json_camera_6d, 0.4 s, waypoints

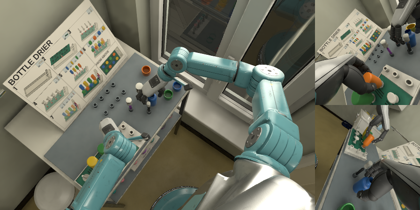R -20 -28 1059, -1 36 93, -92 37 -15, 47, tips 15 16 125, 22 78 126, 4 78 126. L -155 106 954, -2 38 93, 59 75 -29, 29, tips 15 -23 125, 21 -67 126, 4 -68 125. Base. Camera 1035, 1 -36 -93
{"right": {"position": [-0.020, -0.028, 1.059], "rotation": [0.402, 0.856, -0.325, -0.916, 0.372, -0.150], "gripper": 0.047, "thumb": [0.015, 0.016, 0.125], "index": [0.022, 0.078, 0.126], "middle": [0.004, 0.078, 0.126]}, "left": {"position": [-0.155, 0.106, 0.954], "rotation": [0.808, -0.540, 0.235, 0.588, 0.753, -0.293], "gripper": 0.029, "thumb": [0.015, -0.023, 0.125], "index": [0.021, -0.067, 0.126], "middle": [0.004, -0.068, 0.125]}, "base": [0.000, 0.000, 0.000]}

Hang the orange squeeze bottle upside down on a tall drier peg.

{"right": {"position": [-0.020, -0.028, 1.058], "rotation": [0.401, 0.857, -0.323, -0.916, 0.373, -0.150], "gripper": 0.045, "thumb": [0.015, 0.018, 0.125], "index": [0.022, 0.074, 0.126], "middle": [0.004, 0.075, 0.126]}, "left": {"position": [-0.155, 0.107, 0.956], "rotation": [0.808, -0.540, 0.235, 0.588, 0.754, -0.292], "gripper": 0.014, "thumb": [0.015, -0.029, 0.124], "index": [0.021, -0.062, 0.125], "middle": [0.004, -0.066, 0.124]}, "base": [0.000, 0.000, 0.000]}
